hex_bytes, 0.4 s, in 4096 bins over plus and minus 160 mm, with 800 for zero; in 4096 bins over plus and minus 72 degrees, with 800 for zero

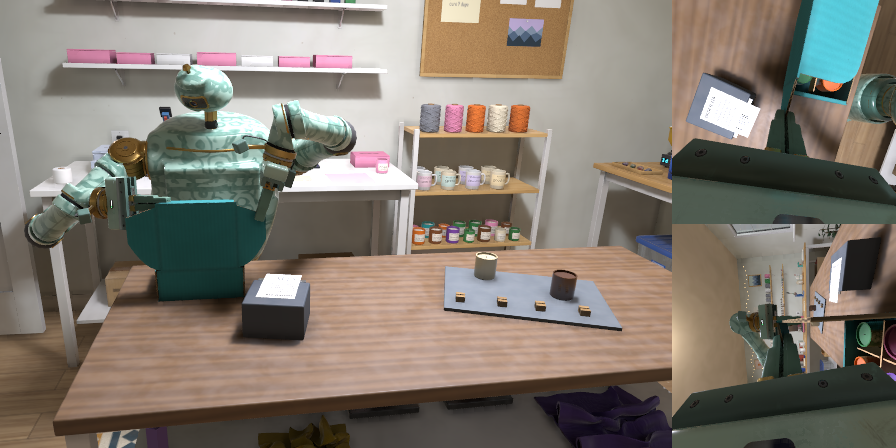R -360 311 1069, 98 -7 -16, 4 98 -17, 2. L -155 334 1073, -30 95 -6, -16 1 99, 2. Base. Camera 528, 1 31 95, 100 -2 0

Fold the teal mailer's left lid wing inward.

80B8938018BD80A5F6F82800800800800800800F80800800800
